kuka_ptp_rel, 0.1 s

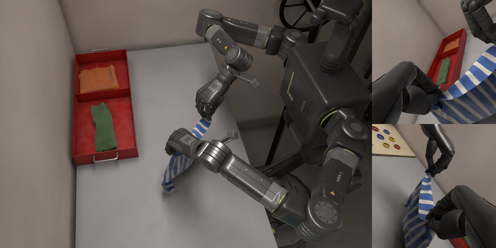R joints 98 31 -74 126 62 -84 68, 403 -2 274, 15 8 -99, 88 45 17, 0, tips 14 41 124, 21 49 125, 3 47 126, -13 47 122, -28 49 109. L joints 100 50 -86 97 110 -44 -18, 526 107 273, 17 -28 -94, -46 82 -33, 0, tips 13 -46 122, 22 -51 126, 2 -50 127, -13 -47 121, -28 -49 109. Torso joints 312. Base. Camera 647 752 1234, -13 -60 -79, -98 21 0

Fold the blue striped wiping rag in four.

R: PTP_REL {A1 0.68, A2 1.19, A3 1.72, A4 -0.25, A5 2.65, A6 0.67, A7 -2.72}
L: PTP_REL {A1 2.05, A2 1.32, A3 -0.51, A4 2.91, A5 -3.38, A6 0.76, A7 6.15}
